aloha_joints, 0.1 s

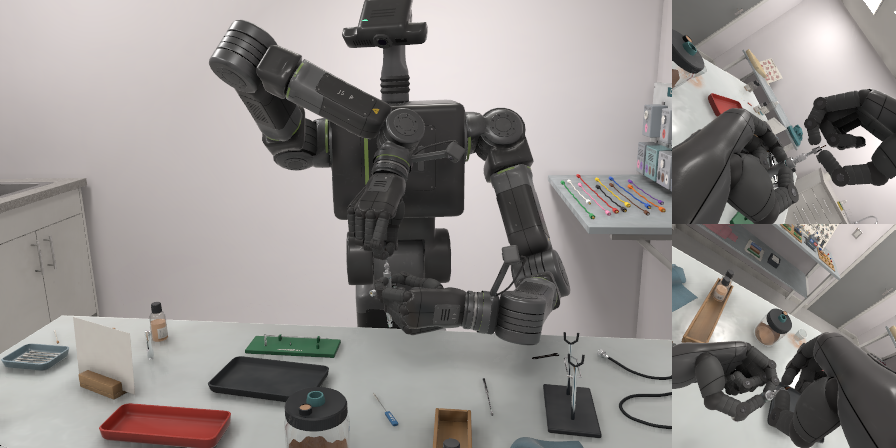R joints 126 12 -119 114 79 -79 122, 438 -44 207, 7 -4 -100, 91 -40 8, 0, tips 18 36 106, 19 58 108, 6 43 74, -10 40 66, -21 39 59. L joints 33 10 -27 74 118 -72 14, 434 -48 172, -67 -72 18, -73 68 0, 0, tips 18 -35 106, 19 -55 108, 7 -45 63, -10 -43 56, -22 -42 51. Torso joints 369. Base. Camera 1378 -68 502, -97 -5 -24, -4 100 -4
[0.583, 0.172, -0.468, 1.291, 2.053, -1.250, 0.252, 0.00, 0.018, -0.035, 0.106, 0.019, -0.055, 0.108, 0.007, -0.045, 0.063, -0.010, -0.043, 0.056, -0.022, -0.042, 0.051, 2.208, 0.210, -2.078, 1.982, 1.376, -1.384, 2.133, 0.00, 0.018, 0.036, 0.106, 0.019, 0.058, 0.108, 0.006, 0.043, 0.074, -0.010, 0.040, 0.066, -0.021, 0.039, 0.059, 0.369, 0.000, 0.000, 0.000]

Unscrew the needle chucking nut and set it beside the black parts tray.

[0.583, 0.172, -0.468, 1.292, 2.053, -1.250, 0.253, 0.00, 0.020, -0.055, 0.095, 0.024, -0.034, 0.090, 0.007, -0.045, 0.063, -0.010, -0.042, 0.057, -0.022, -0.042, 0.051, 2.195, 0.256, -2.062, 2.015, 1.320, -1.354, 2.061, 0.00, 0.018, 0.037, 0.106, 0.019, 0.053, 0.108, 0.006, 0.043, 0.074, -0.010, 0.040, 0.065, -0.021, 0.040, 0.060, 0.369, 0.000, 0.000, 0.000]
